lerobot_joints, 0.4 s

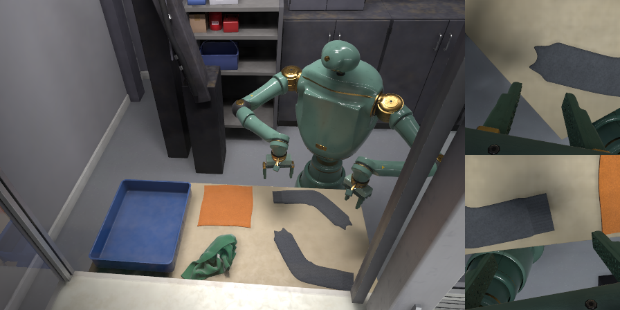R joints 86 26 -87 100 116 -109 -106, 454 -80 154, -1 1 -100, 57 -82 -1, 110. L joints 72 58 -70 118 116 -115 75, 419 266 160, 1 -1 -100, -34 -94 0, 48. Torso joints 343. Base. Camera 1452 423 1334, -58 -44 -68, -58 82 -4
{"right_j1.pos": 85.7, "right_j2.pos": 25.8, "right_j3.pos": -87.1, "right_j4.pos": 100.1, "right_j5.pos": 115.8, "right_j6.pos": -109.0, "right_j7.pos": -105.9, "right_grip.pos": 100, "left_j1.pos": 71.6, "left_j2.pos": 58.2, "left_j3.pos": -70.2, "left_j4.pos": 117.9, "left_j5.pos": 115.6, "left_j6.pos": -114.9, "left_j7.pos": 75.0, "left_grip.pos": 44, "t1.pos": 343.1, "forward.pos": 0.0, "left.pos": 0.0, "turn_left.pos": 0.0}

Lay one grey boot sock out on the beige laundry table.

{"right_j1.pos": 89.1, "right_j2.pos": 26.7, "right_j3.pos": -87.4, "right_j4.pos": 103.8, "right_j5.pos": 117.4, "right_j6.pos": -109.7, "right_j7.pos": -102.8, "right_grip.pos": 100, "left_j1.pos": 76.2, "left_j2.pos": 60.2, "left_j3.pos": -72.0, "left_j4.pos": 121.1, "left_j5.pos": 117.4, "left_j6.pos": -114.6, "left_j7.pos": 76.7, "left_grip.pos": 44, "t1.pos": 301.1, "forward.pos": -0.1, "left.pos": 0.0, "turn_left.pos": 0.0}
